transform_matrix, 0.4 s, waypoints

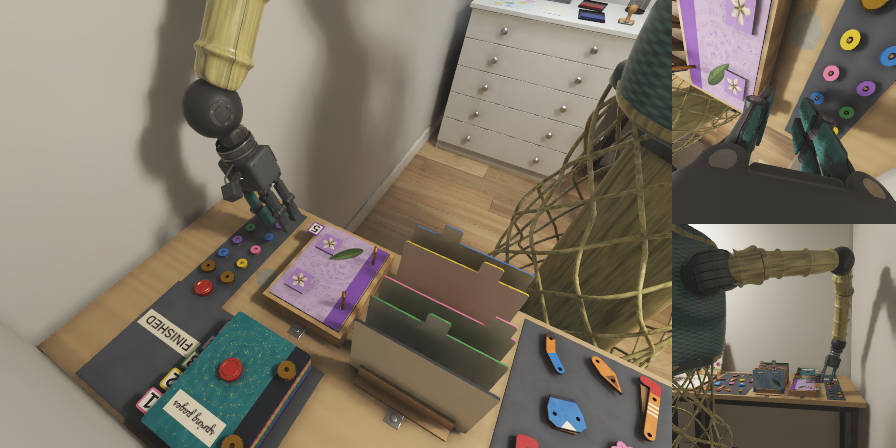R 715 -264 882, -31 19 -93, 55 -76 -33, 34. Base. Camera 834 220 1375, -31 -62 -72, -91 42 3
matrix: 0.775 0.552 -0.309 0.715 0.618 -0.764 0.185 -0.264 -0.134 -0.334 -0.933 0.882; gripper: 0.034
base: 0.000 0.000 0.000

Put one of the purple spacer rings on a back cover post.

matrix: 0.826 0.564 -0.005 0.707 0.564 -0.826 -0.003 -0.301 -0.005 0.000 -1.000 0.874
